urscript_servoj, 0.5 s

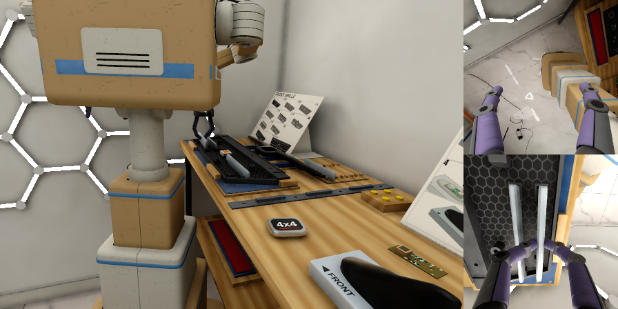R joints 86 3 -109 68 -67 2 44, 433 -92 64, 3 6 -100, -38 92 4, 6, tips 0 -12 145, 0 10 146. L joints 112 39 -115 142 -70 1 -81, 255 258 171, 0 0 -100, 0 -100 0, 126, tips 0 75 146, 0 -74 147. Torso joints 613. Base. Camera -764 -296 328, 96 5 -27, 6 -100 3
servoj([1.4961, 0.0500, -1.8951, 1.1822, -1.1696, 0.0388, 0.7624]) # right
rq_move(244) # right
set_thumb([0.000, -0.012, 0.145]) # right
set_index([0.000, 0.010, 0.146]) # right
servoj([1.9536, 0.6893, -2.0143, 2.4832, -1.2250, 0.0249, -1.4078]) # left
rq_move(0) # left
set_thumb([0.000, 0.075, 0.146]) # left
set_index([0.000, -0.074, 0.147]) # left
set_torso([0.613])
set_base([0.000, 0.000, 0.0000])

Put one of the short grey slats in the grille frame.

servoj([1.4777, 0.0606, -1.8989, 1.1983, -1.1567, 0.0169, 0.7676]) # right
rq_move(255) # right
set_thumb([0.000, 0.007, 0.135]) # right
set_index([0.000, -0.018, 0.129]) # right
set_base([0.000, 0.000, 0.0001])
